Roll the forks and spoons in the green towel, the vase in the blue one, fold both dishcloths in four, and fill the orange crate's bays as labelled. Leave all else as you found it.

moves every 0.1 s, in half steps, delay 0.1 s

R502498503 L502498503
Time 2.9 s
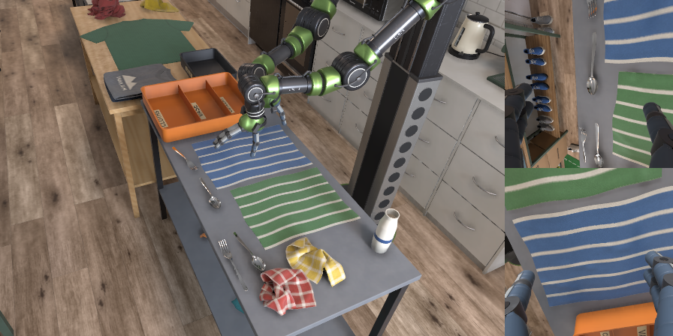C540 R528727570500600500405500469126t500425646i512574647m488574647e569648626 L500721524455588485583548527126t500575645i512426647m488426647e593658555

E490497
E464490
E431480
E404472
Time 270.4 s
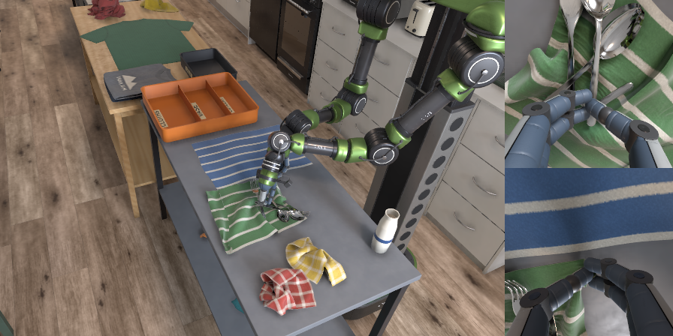C540 R540767546502600497594499534000t500496642i512503644m488505644e618721612 L528765506500600500456500410000t500504642i512496644m488495644e622709519

R501496503487500494500 L501472503500504500500t500495498i500503499m500504499
R499496502487500494500 L502476505500508500500t500503503i500499502m500498503
R500498500487500494500 L502482510500514500500t500502503i500500502m500500502
R502498501487500494500 L503488517500520500500t500503502i500499501m500499501
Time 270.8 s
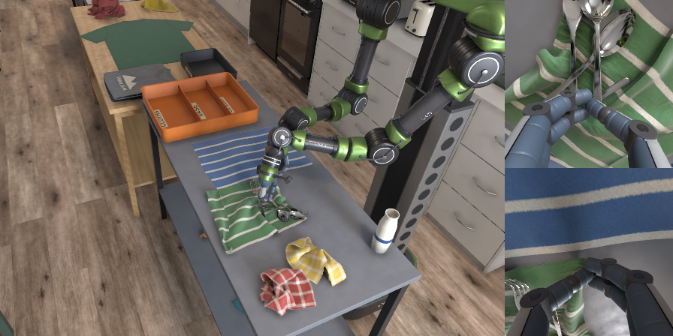C540 R539766546505599488594499534000t500496642i512503644m488505644e619722614 L528760506500600500453500412000t500505644i512495646m488494646e622709519

R504498502489500495500 L503492521500526500500t500497499i500503499m500503499
R501498503491500496500 L504496524500528500500t500491496i500507497m500507497
L503498517500520500500t500488494i500509496m500509496
R502498501496500498500 Lt500494497i500505498m500505498
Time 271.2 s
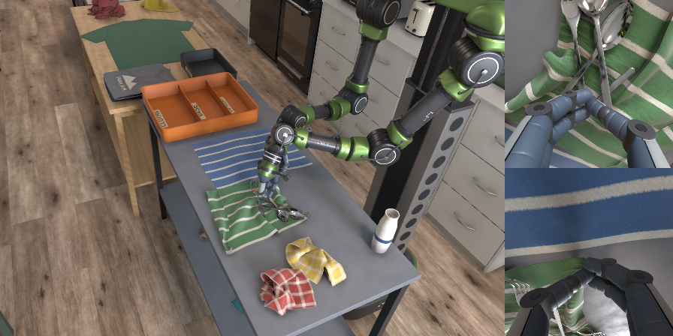C540 R539766546508598482594498534000t500497642i512503644m488505644e619722615 L528759510500600500440500420000t500504644i512496646m488496646e624710520

L502498501t500501500i500501500m500500501
Lm500500501
Lm500501500
Lt500501501i500499500m500499500
Lt500512504i500486504m500486504
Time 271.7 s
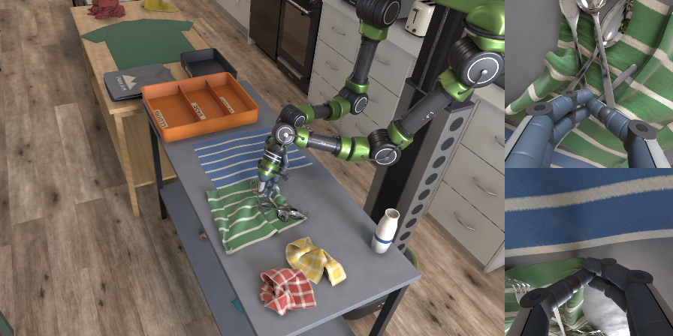C540 R540766546509598481594498534000t500497642i512503644m488505644e619722615 L528759510500600500438500421000t500505644i512496646m488496646e625711520

Lt500540508i500469507m500469507
Lt500552505i500442503m500446504
Lt500554497i500453500m500444497
Lt500533495i500469497
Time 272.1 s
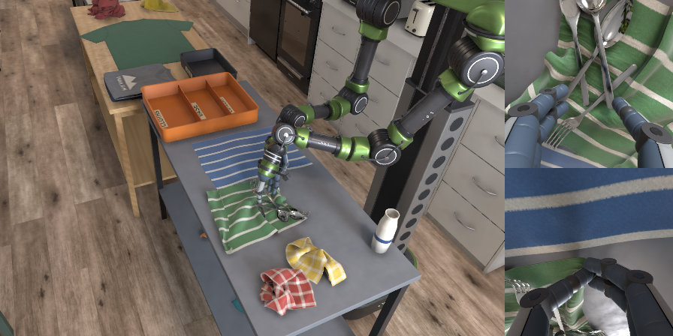C540 R540766546509598481594498534000t500497642i512503644m488505644e619722615 L528759510500600500439500421074t500547652i512456653m488457654e625711520

L502498501t500520494i500479494m500479494
Lt500509497
hold
L503500497500498500500t500495499i500503498m500505499
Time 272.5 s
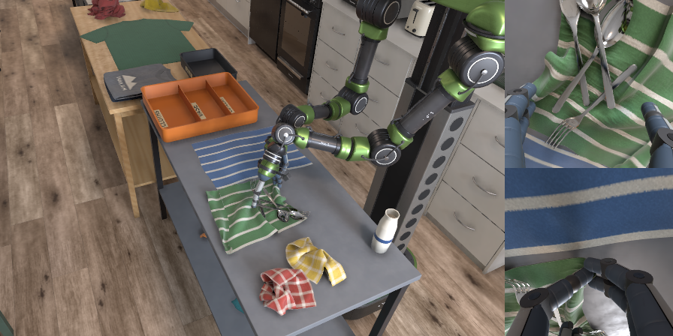C540 R540766546509598481594498534000t500497642i512503644m488505644e619722615 L528759510500600500439500421126t500574646i512429648m488427647e625711520

R502498501496500498500 L504500491500490500500t500489499i500511499m500511499
R502498501493500497500 L505502485500484500500t500489500i500511500m500511500
R502500501493500497500 L505502480500480500500t500489500i500511500m500511500
R500500500493500497500 L505502480500478500500t500488500i500512500m500511500
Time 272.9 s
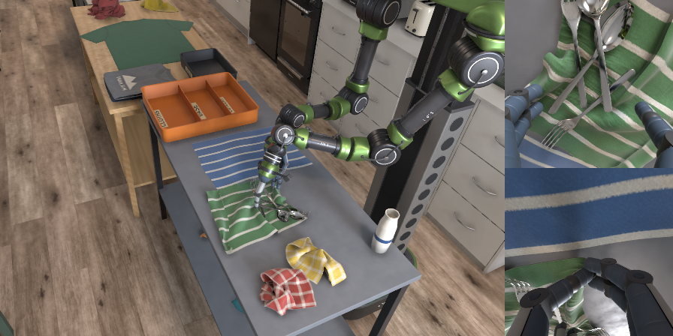C540 R540766546510597478594498534000t500497642i512503644m488505644e620722615 L529760509501600500444500417108t500563646i512439647m488438647e625710520

R501500498493500497500 L505500480499478502500t500489500i500511500m500511500
R500498500491500496500 L507502481499478502500t500489500i500511500m500511500
R502498501491500496500 L507502479500480500500t500489497i500512495m500511497
R502498501493500497500 L507502481500480500500t500489493i500512492m500511493
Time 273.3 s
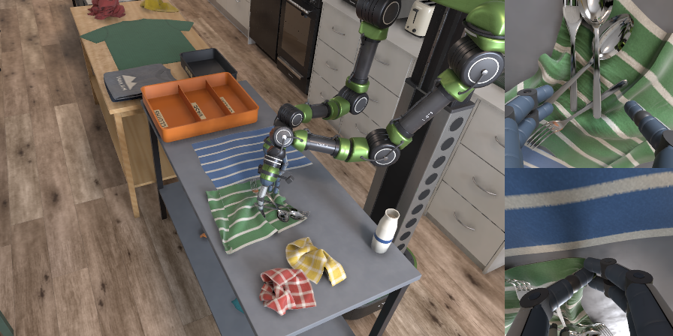C540 R539766546512596474594497534000t500497642i512503644m488505644e620722616 L529760505500600500455500411081t500550646i512452647m488451647e624710519

R502500501493500497500 L505502480500482500500t500488487i500513485m500512487
L505504485500484500500t500487487i500511488m500512487
R502500501496500498500 L505506489500488500500t500488490i500510492m500511490
R503498499 L503508495500492500500t500489495i500510497m500511495
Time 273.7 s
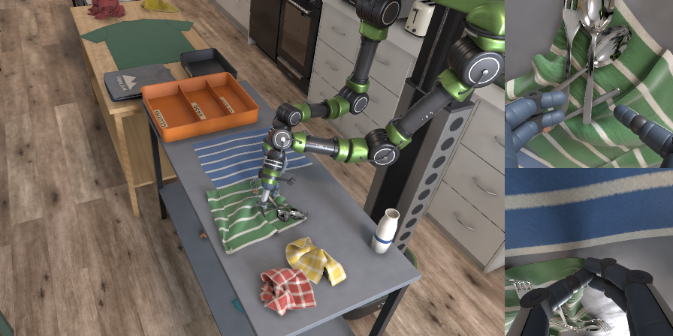C540 R539766546514594470594497534000t500497642i512503644m488505644e620722616 L530761502500600500465500406049t500534633i512469632m488468633e622709518

R503498499497500501500 L502508496t500491498i500506499m500510498
L501508498i500505500m500505500
L502508501t500495500i500505500m500505500
L502508501t500499500i500501500m500501500
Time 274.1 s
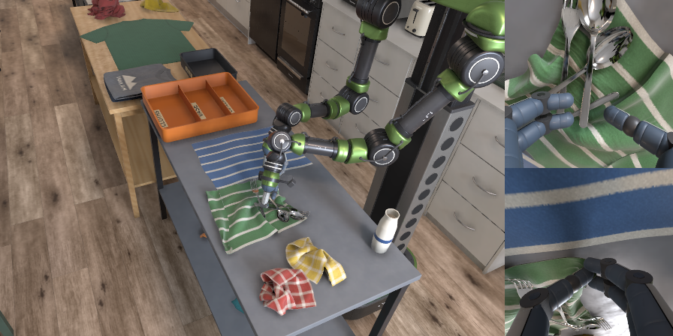C540 R539766546514594469594497535000t500497642i512503644m488505644e620722616 L530763501500600500468500405030t500524629i512477631m488477630e622709518

L502508501t500497499i500503499m500503499
L502508501t500499500i500501500m500501500
Lt500496498i500503499m500503499
Lt500499500i500501500m500501500
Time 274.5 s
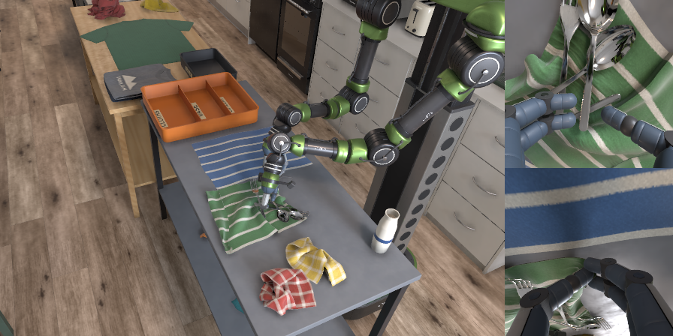C540 R539766546514594469594497535000t500497642i512503644m488505644e620722616 L530764501500600500468500405025t500521629i512479630m488480630e622709518

Lt500498500i500502500m500501500
Lt500501501i500501500
Lm500500501
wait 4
L504506500
L504514500
L504522500
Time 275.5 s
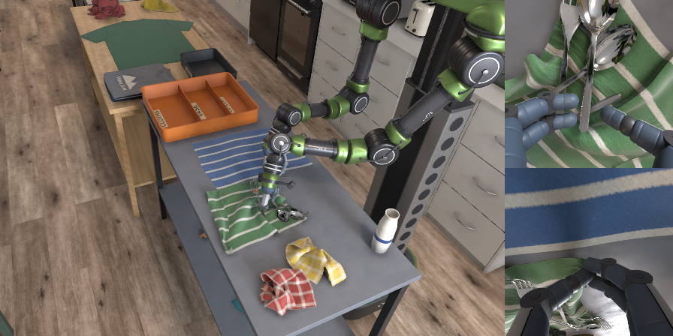C540 R539766546514594469594497535000t500497642i512503644m488505644e620722616 L530765501500600500468500405023t500521629i512481630m488481631e622709518

L502522501
L502522501
L504520502
hold
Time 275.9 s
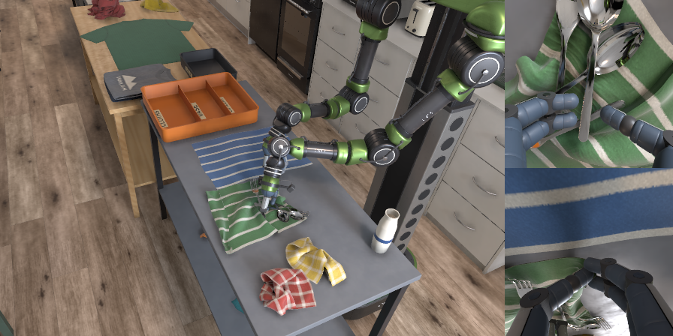C540 R539766546514594469594497535000t500497642i512503644m488505644e620722616 L530769501500600500468500405023t500521629i512481630m488481631e622709518

L503506499
L503502499i500499501
Li500499501
hold
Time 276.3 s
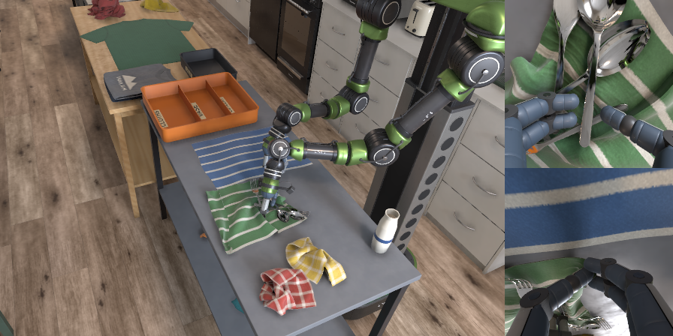C540 R539766546514594469594497535000t500497642i512503644m488505644e620722616 L530771501500600500468500405023t500521629i512481630m488481631e622709518

Lt500496500i500503501m500505500
Lt500495500i500504501
Li500504501m500505500
Lt500495500i500504500m500505499
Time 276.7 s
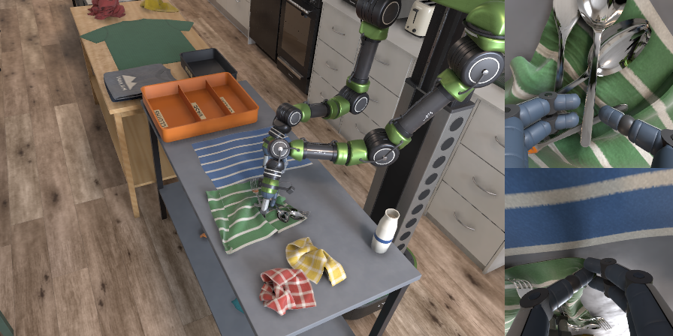C540 R539766546514594469594497535000t500497642i512503644m488505644e620722616 L530771501500600500468500405017t500518629i512483630m488484631e622709518

Lt500495500i500505500m500505499
Lt500495500m500505500
Lt500495500i500504500m500505500
Lt500501500i500505500m500499500
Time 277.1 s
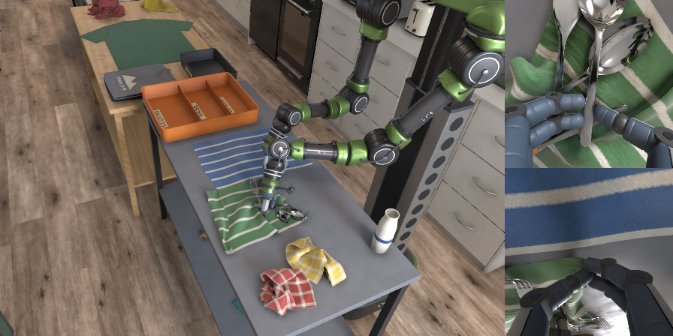C540 R539766546514594469594497535000t500497642i512503644m488505644e620722616 L530771501500600500468500405007t500513629i512488630m488488631e622709518

hold
Lt500498499i500500499m500502499
Lt500494498i500500499m500504499
hold
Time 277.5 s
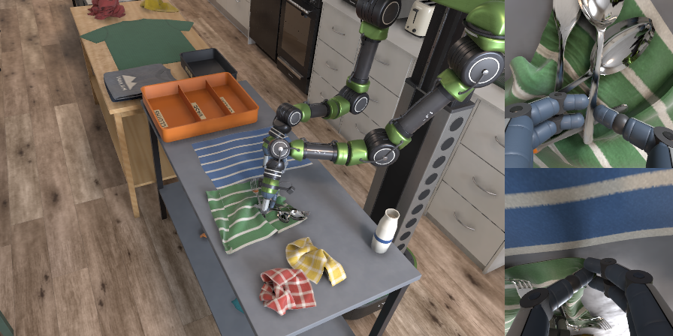C540 R539766546514594469594497535000t500497642i512503644m488505644e620722616 L530771502500600500468500405006t500513630i512491631m488488631e622709518

Li500501499
Lt500498499i500502499m500503499
Lt500498499
hold
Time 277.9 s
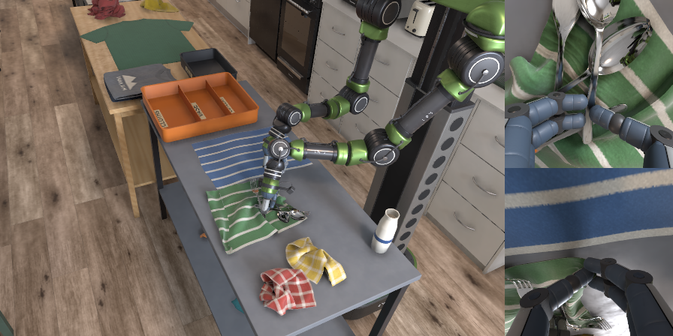C540 R539766546514594469594497535000t500497642i512503644m488505644e620722616 L530771501500600500468500405002t500509628i512490630m488490631e622709518

hold
L502496501
L502490501
L502486501t500496498i500503499m500504498
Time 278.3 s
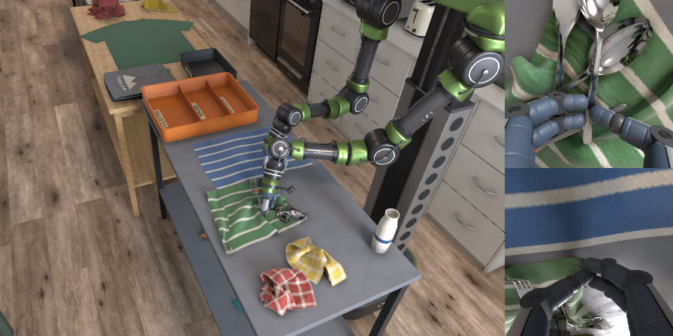C540 R539766546514594469594497535000t500497642i512503644m488505644e620722616 L530770501500600500468500405002t500509629i512490630m488491630e622709518

L502484501m500504498
L503484499t500495497
L503484499
L503484499
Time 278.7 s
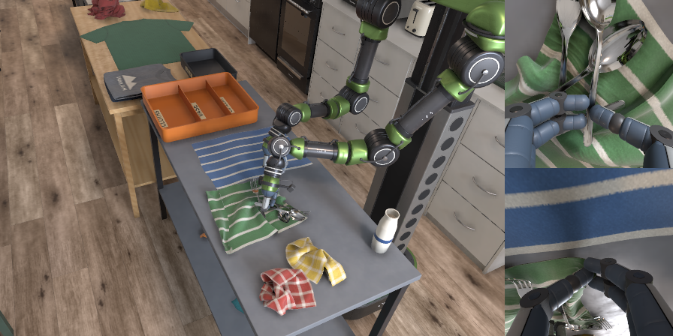C540 R539766546514594469594497535000t500497642i512503644m488505644e620722616 L530768501500600500468500405001t500509629i512492629m488491630e622709518

L502484501t500496498i500500501m500502500
L502484501
L502484501
Li500501499
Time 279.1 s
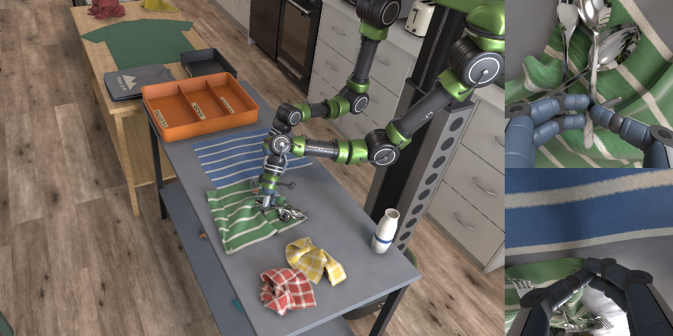C540 R539766546514594469594497535000t500497642i512503644m488505644e620722616 L530765501500600500468500405001t500509629i512491630m488491630e623709518

hold
hold
hold
L502494501
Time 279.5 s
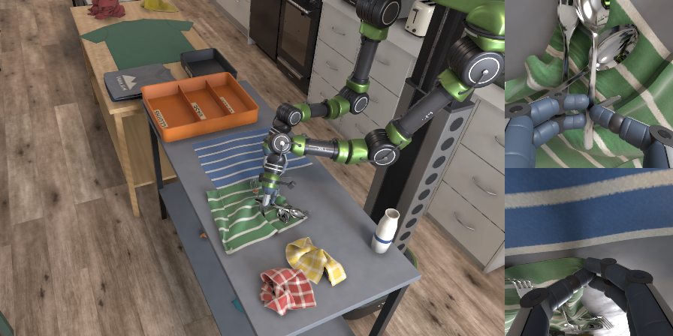C540 R539766546514594469594497535000t500497642i512503644m488505644e620722616 L530765501500600500468500405001t500509629i512491630m488491630e623709518

L502490501
L502486501
L502486501
L502486501
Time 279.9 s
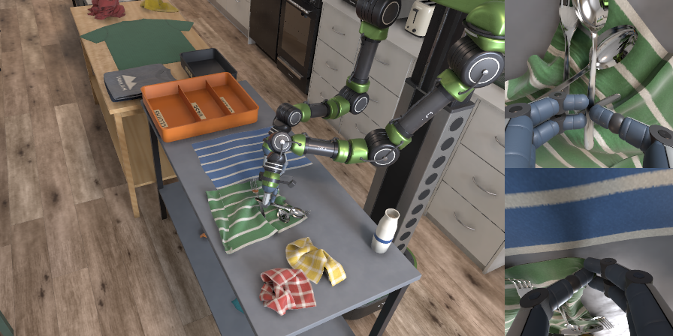C540 R539766546514594469594497535000t500497642i512503644m488505644e620722616 L530763502500600500468500405001t500509629i512491630m488491630e623709518

L501486503
L501486503500502500500
L502486505500506500500
L503490508500510500500
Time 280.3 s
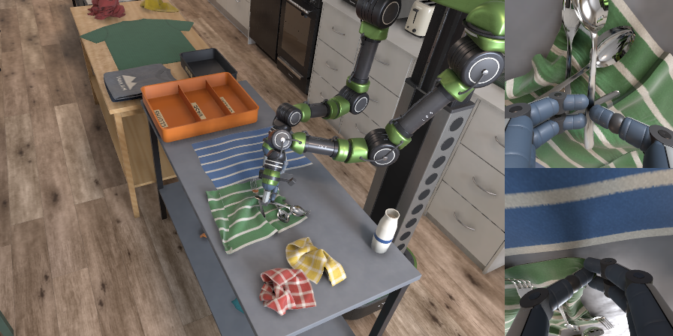C540 R539766546514594469594497535000t500497642i512503644m488505644e620722616 L530761502500600500467500406001t500509629i512491630m488491630e622709518

L503494512500516500500
L502496514500522500500
L501496516500524500500
L503498517500526500500
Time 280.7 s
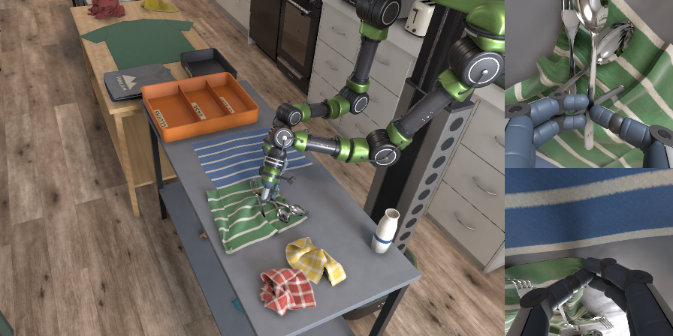C540 R539766546514594469594497535000t500497642i512503644m488505644e620722616 L530760504500600500457500410001t500509629i512491630m488491630e624710519

L503498517500526500500
L503498517500528500500t500496497m500501501
L503498517500528500500
L503498517500528500500
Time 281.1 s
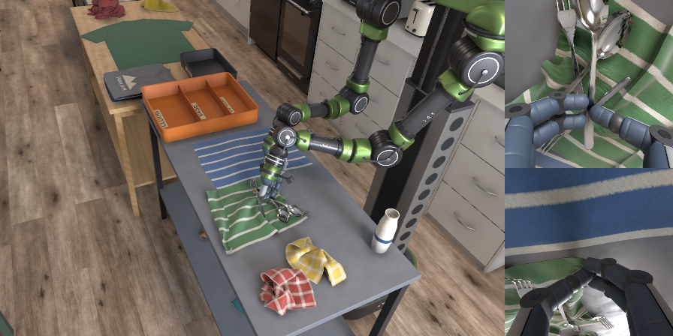C540 R539766546514594469594497535000t500497642i512503644m488505644e620722616 L530760507500600500443500418001t500509629i512491630m488491631e626711519

L503498517500526500500
L502498519500526500500
L502498519500526500500
L502498519502526501500
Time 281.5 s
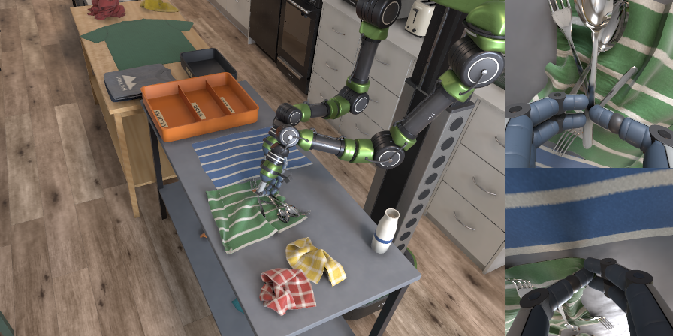C540 R539766546514594469594497535000t500497642i512503644m488505644e620722616 L530760510500600500430500428001t500509629i512491630m488490631e628712520

L505498518502526501500m500503499
L503498517500526500500
L503496517500528500500
L503498517499528502500
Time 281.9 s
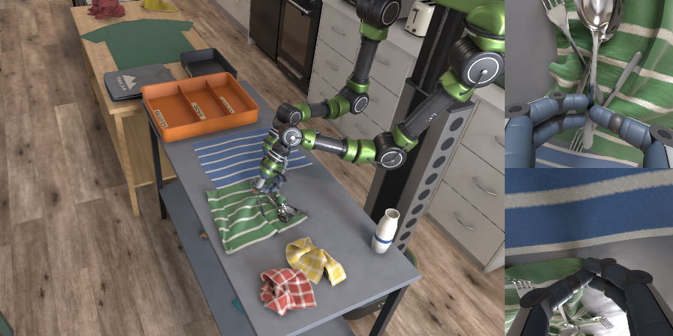C540 R539766546514594469594497535000t500497642i512503644m488505644e620722616 L531760513500600500419500441001t500509629i512491630m488490631e630713520

L503498517500526500500
hold
L502498505500508500500
hold
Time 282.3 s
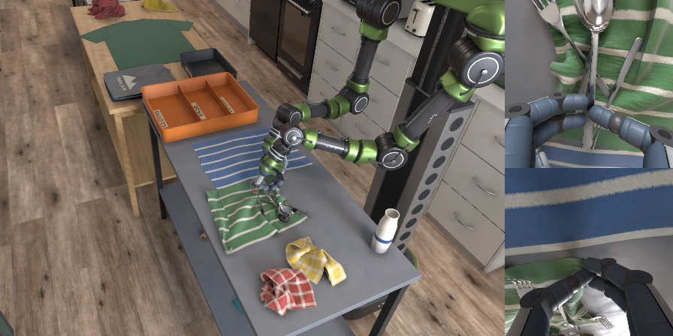C540 R539766546514594469594497535000t500497642i512503644m488505644e620722616 L531760516500600500412500452001t500509629i512491630m488490631e632714520

hold
hold
L503506499
L501512498500498500500
L501518498
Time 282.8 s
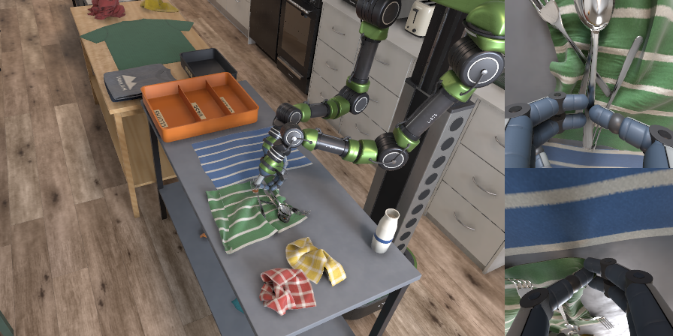C540 R539766546514594469594497535000t500497642i512503644m488505644e620722616 L531760516500600500412500453001t500509629i512491630m488490631e632714520

L501518498
L501520498500498500500
L501522498
L501520498500496500500
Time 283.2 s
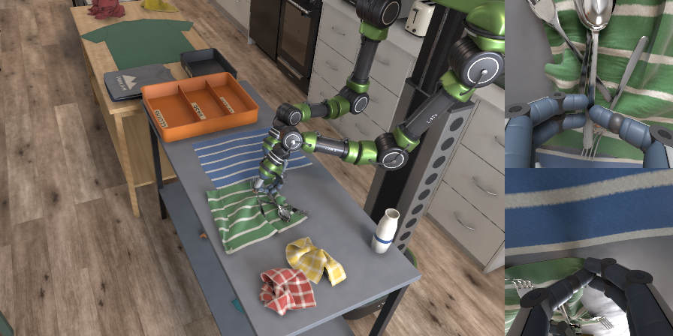C540 R539766546514594469594497535000t500497642i512503644m488505644e620722616 L531764516500600500412500452001t500509629i512491630m488490631e632714520

L501520498
L501520498
L501520498499498502500
hold
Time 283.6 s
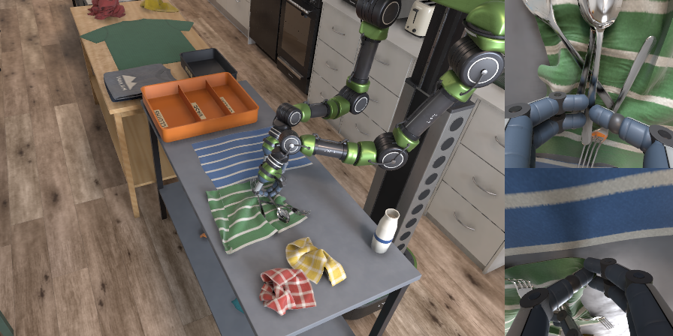C540 R539766546514594469594497535000t500497642i512503644m488505644e620722616 L530768515501600500413500450001t500509629i512491630m488490631e632714520

Lt500497498i500502499m500504497
hold
L502500501
hold
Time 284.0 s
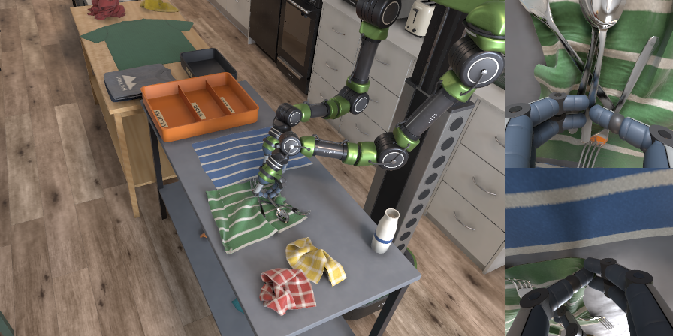C540 R539766546514594469594497535000t500497642i512503644m488505644e620722616 L530769515500600500413500450001t500509629i512491629m488491631e632714520

Lm500504498
Lt500500499i500499501m500500499
Lt500506500i500493501m500495499
Lt500511501i500490502m500491500
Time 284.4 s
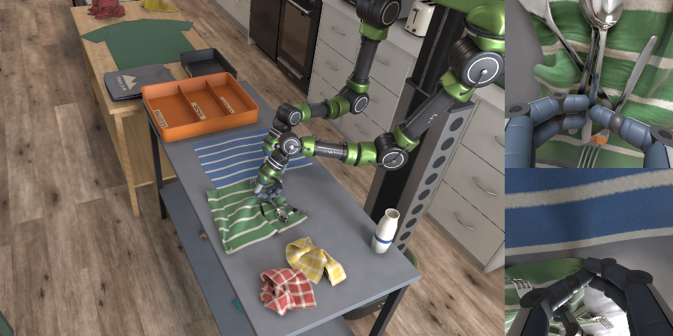C540 R539766546514594469594497535000t500497642i512503644m488505644e620722616 L530769515500600500413500450002t500509629i512491629m488491631e632714520

Li500491501m500491500
hold
Li500497500
hold
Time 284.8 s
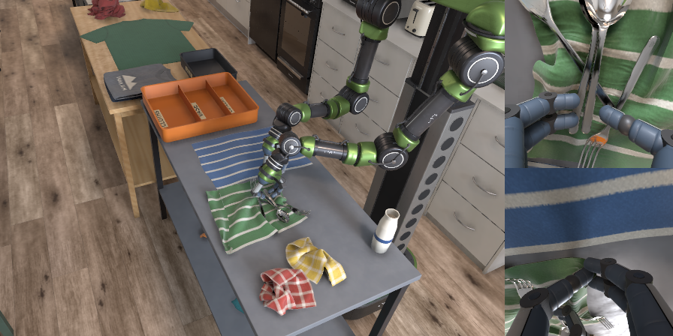C540 R539766546514594469594497535000t500497642i512503644m488505644e620722616 L530769515500600500413500450022t500520630i512482631m488481630e632714520

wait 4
L503488499
L503476499
L505468498500496500500
L509468495500492500500
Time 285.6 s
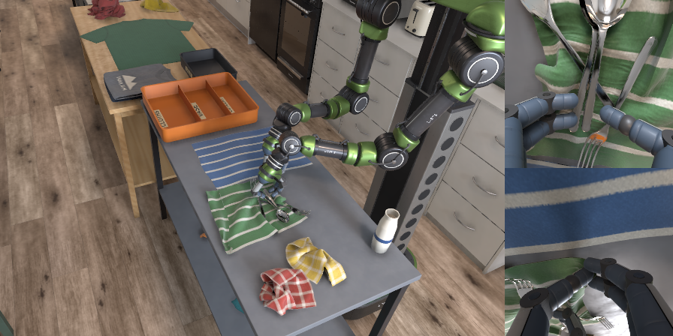C540 R539766546514594469594497535000t500497642i512503644m488505644e620722616 L530768515500600500413500450022t500520630i512481631m488481630e632714520

L517474488500484500500
L524480482500476500500
L531486477500466500500
L535488477500462500500
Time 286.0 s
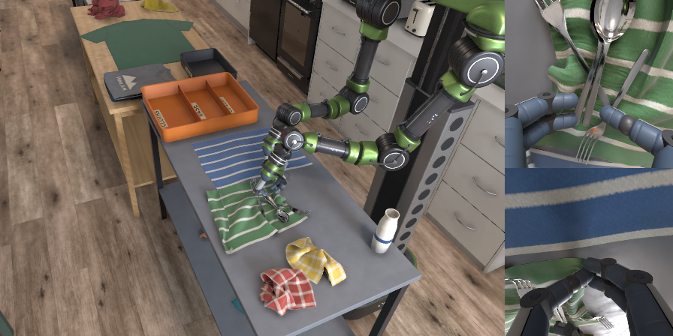C540 R539766546514594469594497535000t500497642i512503644m488505644e620722616 L532763513500600500418500443022t500520630i512481631m488481630e633714520

L539490474500458500500
L539490474500458500500
L539490474500458500500
L539490474500460500500
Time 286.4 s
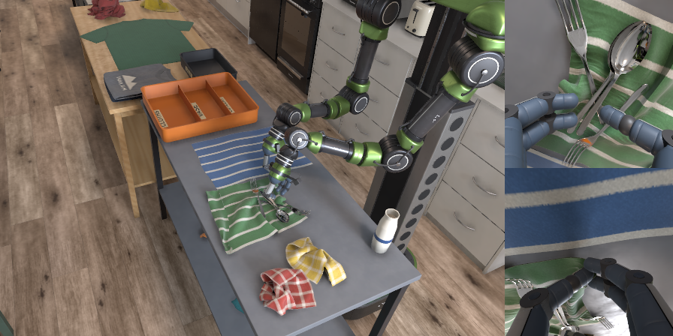C540 R539766546514594469594497535000t500497642i512503644m488505644e620722616 L539761509499600500435500424022t500520630i512481631m488481630e636716519

L539492474501458498500
L537492473499460497500
L526492481498472499500
hold
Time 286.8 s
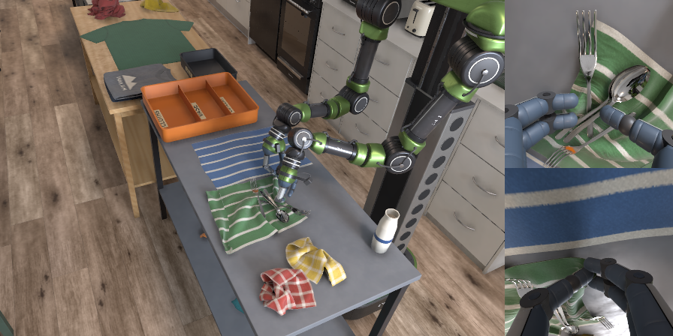C540 R539766546514594469594497535000t500497642i512503644m488505644e620722616 L545760504500600500456500410022t500520630i512481631m488481630e639717519

L505498498
hold
hold
L504508502500498500500t500499500i500501500m500501500
